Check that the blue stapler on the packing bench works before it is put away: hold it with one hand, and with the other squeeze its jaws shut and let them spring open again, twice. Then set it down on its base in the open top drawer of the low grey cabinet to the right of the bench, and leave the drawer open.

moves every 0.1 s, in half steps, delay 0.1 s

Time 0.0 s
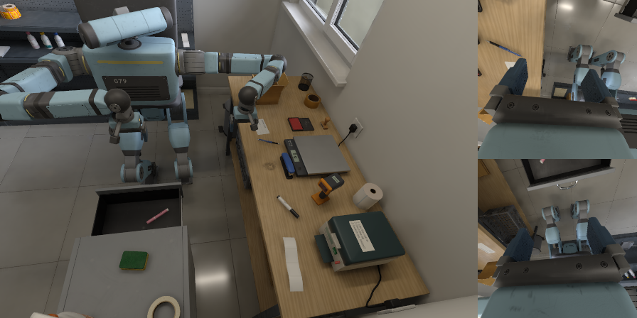C552 R418676403500600500402500483094e319644400 L527688443500600500401500483094e568657533

hold
L527514501
L566536501
L590550501
L598552501
L598548501
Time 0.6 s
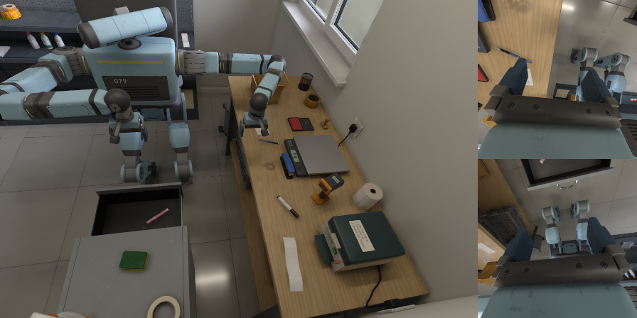C552 R418676403500600500402500483094e319644400 L542696443500600500401500483094e568661538

L598546501
L599546502
L600544501500502500500
L600542501
L599544500
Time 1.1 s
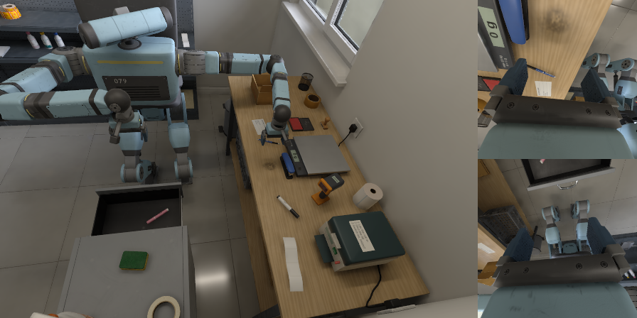C552 R418676403500600500402500483094e319644400 L569709443499600500401499484094e567664543

L595550500
L588562500
L560550500
L525522497
L503502498
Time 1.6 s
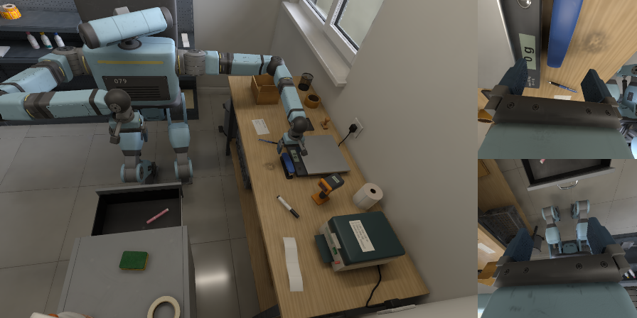C552 R418676403500600500402500483094e319644400 L590722443499600500401499484094e568663540

hold
hold
hold
L500500500499500498460
hold
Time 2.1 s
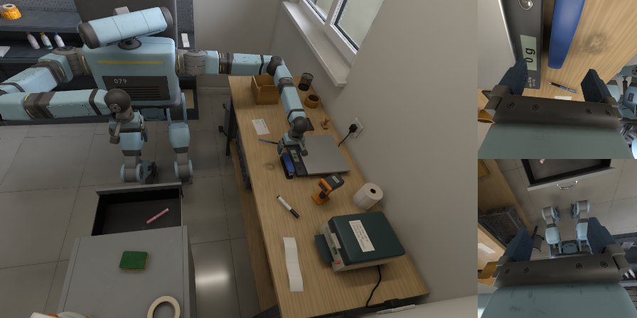C552 R418676403500600500402500483094e319644400 L590722443500600500401500484094e568663540

L500498500500500500500
L500500500
hold
hold
L500510500
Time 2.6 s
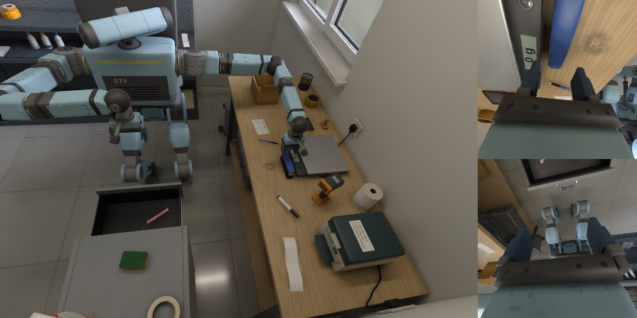C552 R418676403500600500402500483094e319644400 L590722443500600500401500484054e568663540

L497546499500502500500
L494578499
L497584499
L500572500
Re501500502 L500552500e502494482
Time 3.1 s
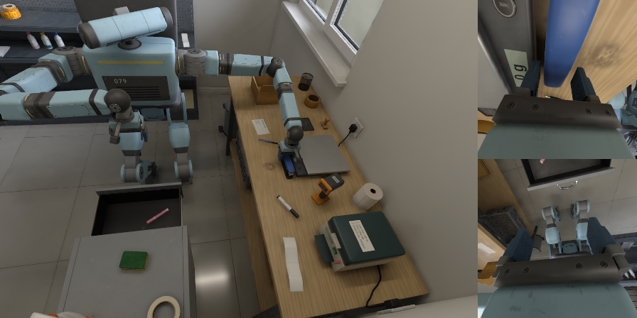C552 R418676403500600500402500483094e319644400 L589737443500600500401500484053e568664537

L503552501
L506546501
L506544501
hold
hold
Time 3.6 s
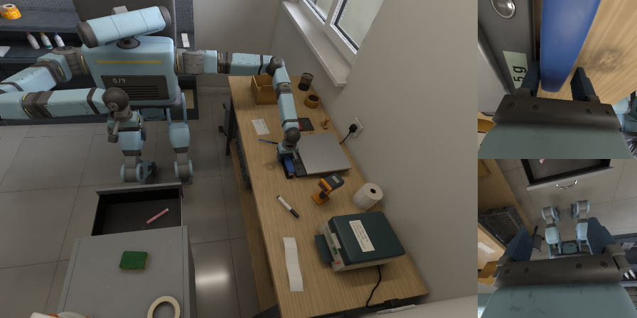C552 R417675404501600500402501483094e319644400 L589739443505600501401505484054e568663535

L506532501
L506520501
L506512501
L504508502
L503510501
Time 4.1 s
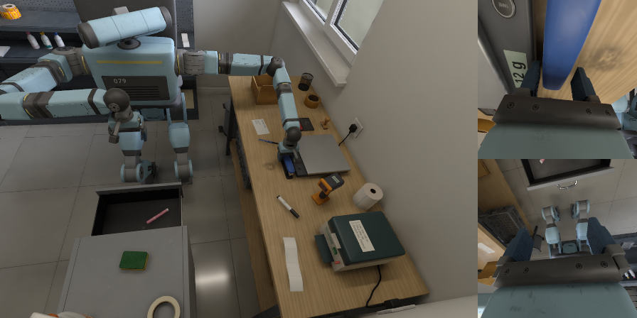C552 R417675403500600500402500483094e319644400 L589737443504600500401504484054e568663536

L500506500
L500502500
L500496500
hold
hold
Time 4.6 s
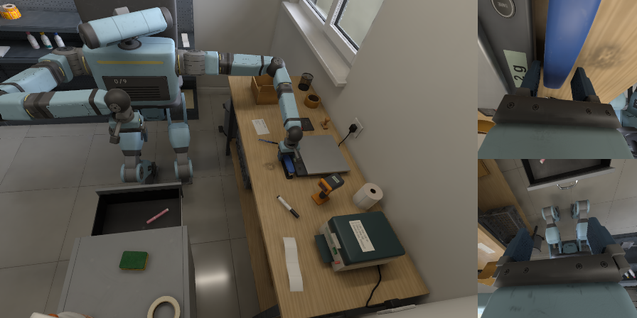C552 R418676403500600500402500483094e319644400 L589736443500600500401500484054e568663537

hold
L506500501500500500490
L508500502500500500475
hold
L502500499
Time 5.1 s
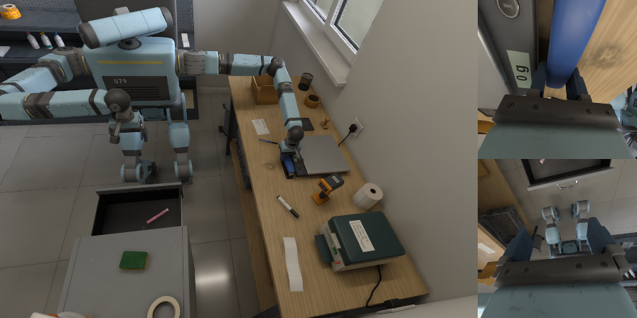C552 R418676403500600500402500483094e319644400 L590736443500600500401500484035e568663537

hold
L497500499
L486498497500500500490
L475498495
L472498495
L473500497500500500521
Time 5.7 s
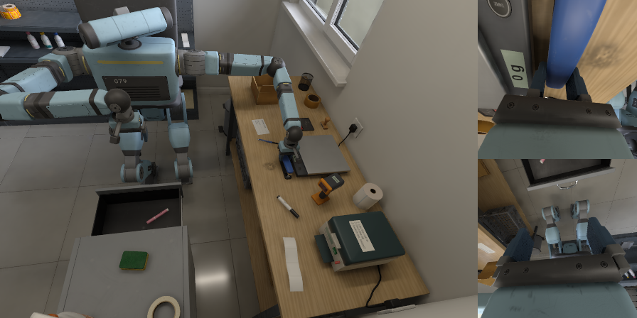C552 R418676403500600500402500483094e319644400 L588736443500600500401500484035e568663537

L483500497
hold
hold
L501504502
L501520502
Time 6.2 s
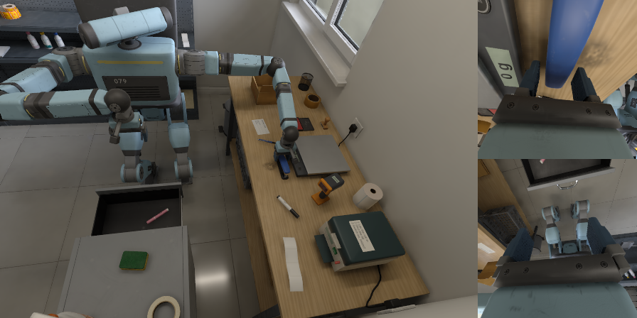C552 R418676403500600500402500483094e319644400 L584736442500600500401500484056e568663537

L500536500
L500536500
L500528500
hold
L500504500
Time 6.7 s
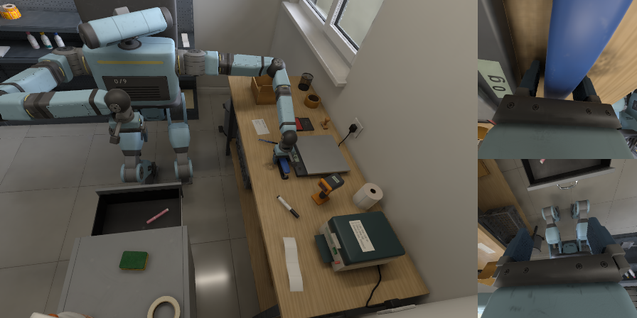C552 R418676403500600500402500483094e319644400 L584744442500600500401500484056e568663535

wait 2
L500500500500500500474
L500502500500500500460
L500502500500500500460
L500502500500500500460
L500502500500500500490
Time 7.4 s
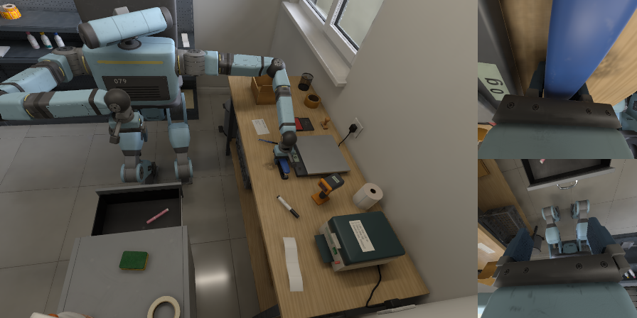C552 R418676403500600500402500483094e319644400 L584744442500600500401500484038e568663535

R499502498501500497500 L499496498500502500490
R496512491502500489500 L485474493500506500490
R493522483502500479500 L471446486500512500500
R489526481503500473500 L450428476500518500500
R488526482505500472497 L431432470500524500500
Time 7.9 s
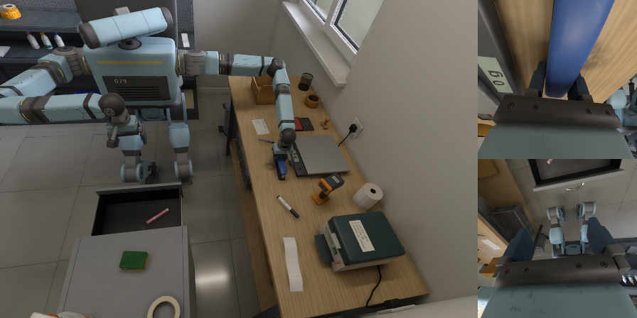C552 R417679400511599501402511483094e314648399 L580736440500600500400500491039e568663535

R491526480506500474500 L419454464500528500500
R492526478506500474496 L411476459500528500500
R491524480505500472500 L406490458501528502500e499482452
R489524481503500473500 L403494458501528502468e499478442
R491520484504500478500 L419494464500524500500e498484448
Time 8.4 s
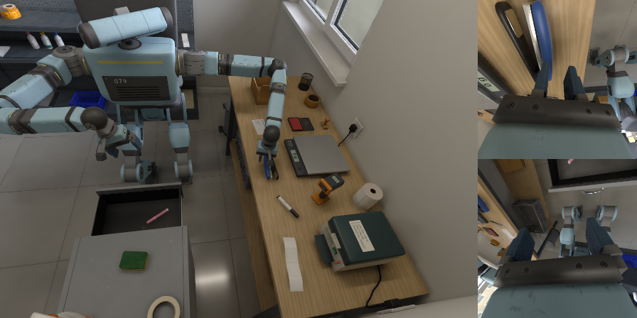C552 R414686395536593506408537484090e301661400 L556727429500600500401500517027e568660528

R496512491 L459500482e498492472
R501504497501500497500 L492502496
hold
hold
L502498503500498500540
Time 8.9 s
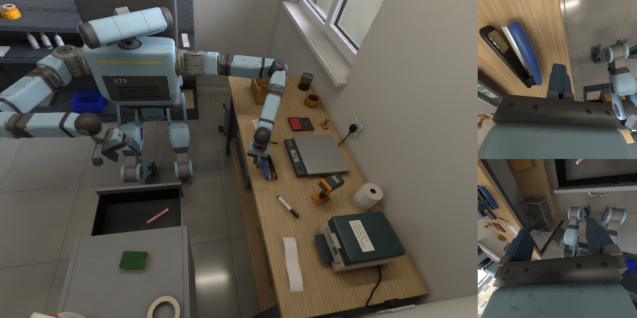C552 R414688393543590508412544484090e296667401 L548727426500600500403500525000e568658521

L521496520500484500540
L542490537500470500540
L551488542500464500540
L549488544500462500540
L549488544500462500540
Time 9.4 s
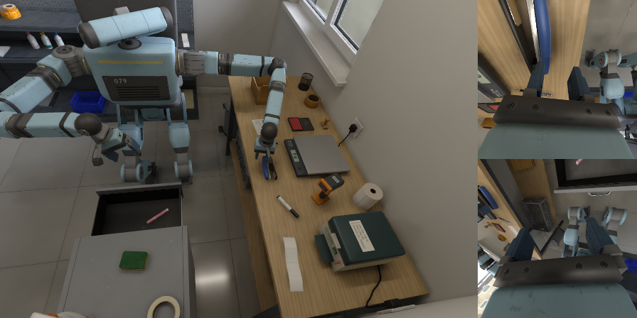C552 R414688393543590508411544484090e296667401 L557725433500600500400500503052e568660530

L547490540500466500528
L530494526500478500500
hold
hold
hold
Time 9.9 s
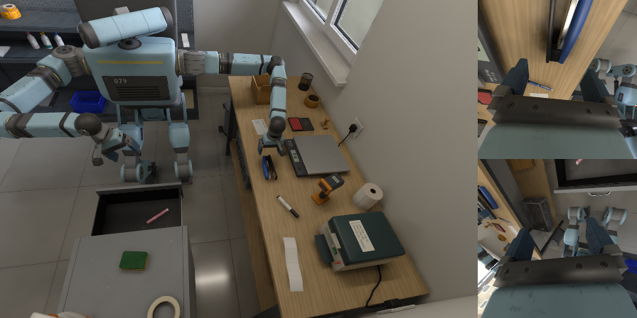C552 R414688393543590508411544484090e296667401 L565723440500600500402500482090e568663540

L499542498
L499582498
L499590498
L499576498
L500554500499498498500
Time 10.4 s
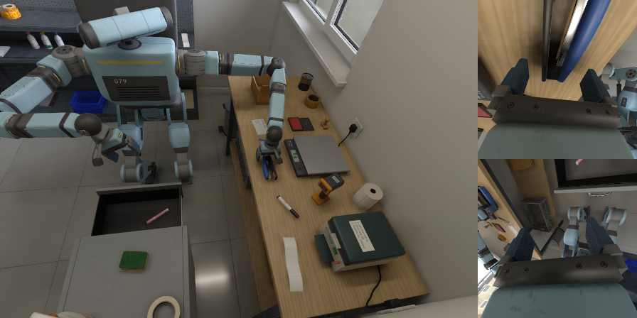C552 R414688393543590508411544484090e296667401 L564740440500600500402500482090e568663535

L500534500
L500516500500500500500
L500508500
hold
hold
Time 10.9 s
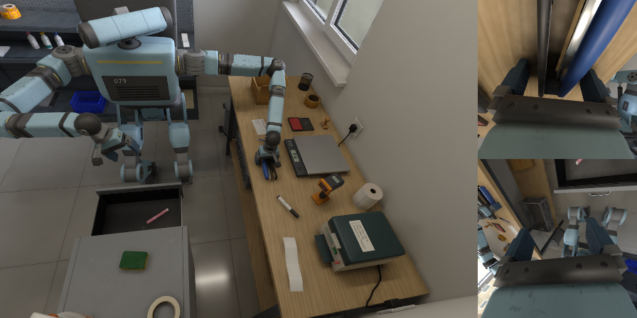C552 R413688393543590508412544484090e296667401 L564744440500600500402500482090e568663534

R502500499500500500490 L501504502500500500460
L503498501500500500460
L503498501502500499460
R500500500 L500498500500500500460
L498498501500500500460
L500498500500500500490
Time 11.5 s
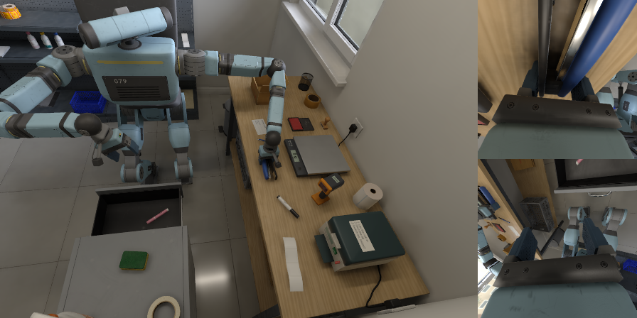C552 R414688393543590508412544484080e296667401 L564744440500600500402500482051e568664534

L500498500500500500490
R499502498502502499500 L500494500500500500490
R495508496511506495500 L500466500
R490516490523512491500 L496436498
R488520486529516490500 L478424489500506500500
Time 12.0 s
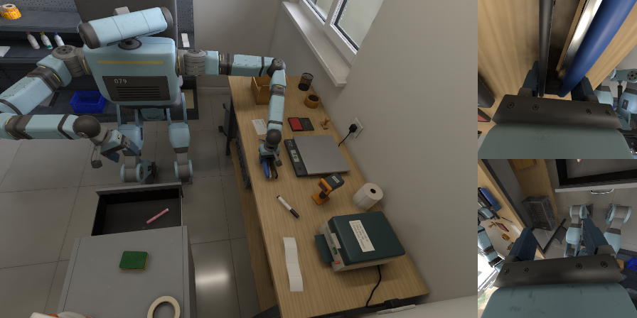C552 R413689393546588512412547490080e295668402 L565739440500600501402500482051e568664535

R488520486528516488500 L458428478500514500500
R491520487528516488500 L435454465500524500500
R491520487528516488500 L416480456500530500500e500482447
R490520485528516488500 L407494453500532500500e500476437
R488520486528516488500 L405494454498532501500e496478427
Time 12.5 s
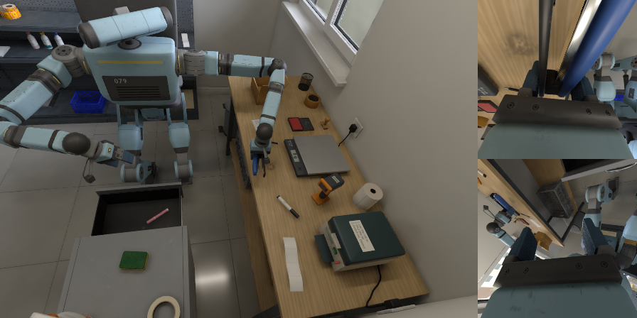C552 R410695389558577526419555517080e290679404 L548727432500600501400500501050e568661529

R489520488528516488500 L405494454498532501500e494478429
R491520487529516490500 L405494454498534501500
R490518485529516490500 L407494453498534501500
R490518485526516489500 L407494453500532500500
R490518485526516489500 L407492453500532500500
